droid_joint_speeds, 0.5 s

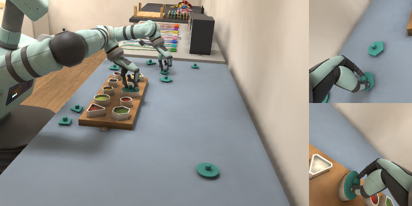R joints 131 31 -83 96 115 -116 145, 541 60 64, 2 -2 -100, 97 -25 2, 11, tips 13 23 104, 13 56 106, 6 37 58. L joints 72 82 -34 76 121 -81 4, 649 416 24, 0 0 -100, -88 48 0, 5, tips 13 -28 105, 13 -53 105, 5 -37 62. Torso joints 96. Base. Camera 702 -926 463, -6 90 -42, 99 9 5

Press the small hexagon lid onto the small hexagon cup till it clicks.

[0.00, 0.00, 0.00, 0.00, 0.00, 0.00, 0.00, 0.73, -0.001, -0.005, 0.000, 0.000, 0.000, 0.000, -0.002, 0.001, 0.006, 0.00, 0.00, 0.00, 0.00, 0.00, 0.00, 0.00, 1.00, 0.000, -0.005, -0.003, 0.000, 0.007, -0.003, 0.000, 0.000, -0.005, 0.000, 0.000, 0.000, 0.000]
